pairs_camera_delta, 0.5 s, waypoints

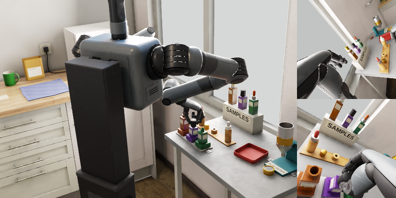R 222 110 1761, 7 91 40, 99 -11 7, 19, tips 16 29 123, 25 64 124, 6 64 124, -13 42 57. L 137 -175 2011, 32 91 28, -89 18 41, 96, tips 17 13 122, 29 -106 123, 6 -107 125, -18 -107 121. Camera 898, -6 -92 -38

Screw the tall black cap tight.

R: position x=+0 y=-1 z=-1 rotation rx=+0.0 ry=+2.7 rz=+0.7 grip=-14 thumb thumb_x=+1 thumb_y=+13 thumb_z=-3 index index_x=-1 index_y=-7 index_z=-2 middle middle_x=+0 middle_y=-6 middle_z=-2 ring ring_x=+0 ring_y=+1 ring_z=-1 | L: position x=+1 y=+0 z=-1 rotation rx=+0.0 ry=+0.0 rz=+0.0
